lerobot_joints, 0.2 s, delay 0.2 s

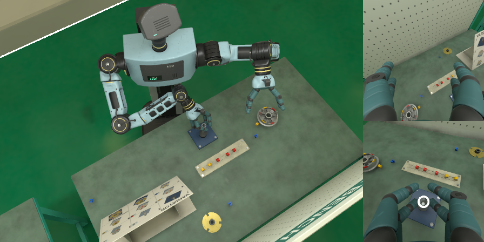R joints 60 2 -82 118 25 -88 150, 345 177 149, 50 49 -71, 70 -71 0, 15, tips 19 -16 131, 19 16 131, -19 17 132, -19 -17 131. L joints -9 80 63 129 -94 95 -68, 406 389 421, 79 2 -62, -7 -99 -12, 112, tips 19 66 131, 19 -66 131, -19 -66 131, -19 66 131. Torso joints 684. Base. Camera 866 18 1463, -39 3 -92, 12 99 -2
{"right_j1.pos": 59.5, "right_j2.pos": 1.6, "right_j3.pos": -82.2, "right_j4.pos": 118.3, "right_j5.pos": 25.0, "right_j6.pos": -87.7, "right_j7.pos": 149.5, "right_grip.pos": 14, "right_thumb_x.pos": 18.6, "right_thumb_y.pos": -16.0, "right_thumb_z.pos": 131.3, "right_index_x.pos": 18.6, "right_index_y.pos": 15.7, "right_index_z.pos": 130.7, "right_middle_x.pos": -18.6, "right_middle_y.pos": 17.4, "right_middle_z.pos": 131.6, "right_ring_x.pos": -18.6, "right_ring_y.pos": -17.3, "right_ring_z.pos": 131.4, "left_j1.pos": -9.0, "left_j2.pos": 79.6, "left_j3.pos": 63.3, "left_j4.pos": 129.4, "left_j5.pos": -93.5, "left_j6.pos": 95.2, "left_j7.pos": -68.1, "left_grip.pos": 100, "left_thumb_x.pos": 18.6, "left_thumb_y.pos": 66.1, "left_thumb_z.pos": 131.0, "left_index_x.pos": 18.6, "left_index_y.pos": -66.2, "left_index_z.pos": 131.0, "left_middle_x.pos": -18.6, "left_middle_y.pos": -66.2, "left_middle_z.pos": 131.0, "left_ring_x.pos": -18.6, "left_ring_y.pos": 66.2, "left_ring_z.pos": 131.0, "t1.pos": 684.3, "forward.pos": 0.0, "left.pos": 0.0, "turn_left.pos": 0.0}

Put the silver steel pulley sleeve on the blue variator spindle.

{"right_j1.pos": 56.4, "right_j2.pos": 3.6, "right_j3.pos": -88.1, "right_j4.pos": 115.9, "right_j5.pos": 19.4, "right_j6.pos": -81.9, "right_j7.pos": 151.5, "right_grip.pos": 14, "right_thumb_x.pos": 18.6, "right_thumb_y.pos": -15.8, "right_thumb_z.pos": 130.6, "right_index_x.pos": 18.6, "right_index_y.pos": 15.6, "right_index_z.pos": 130.8, "right_middle_x.pos": -18.6, "right_middle_y.pos": 3.4, "right_middle_z.pos": 125.6, "right_ring_x.pos": -18.6, "right_ring_y.pos": -2.3, "right_ring_z.pos": 125.4, "left_j1.pos": -9.0, "left_j2.pos": 79.6, "left_j3.pos": 63.3, "left_j4.pos": 129.5, "left_j5.pos": -93.5, "left_j6.pos": 95.2, "left_j7.pos": -68.1, "left_grip.pos": 100, "left_thumb_x.pos": 18.6, "left_thumb_y.pos": 66.1, "left_thumb_z.pos": 131.0, "left_index_x.pos": 18.6, "left_index_y.pos": -66.2, "left_index_z.pos": 131.0, "left_middle_x.pos": -18.6, "left_middle_y.pos": -66.2, "left_middle_z.pos": 131.0, "left_ring_x.pos": -18.6, "left_ring_y.pos": 66.2, "left_ring_z.pos": 131.0, "t1.pos": 684.4, "forward.pos": 0.0, "left.pos": 0.0, "turn_left.pos": 0.0}
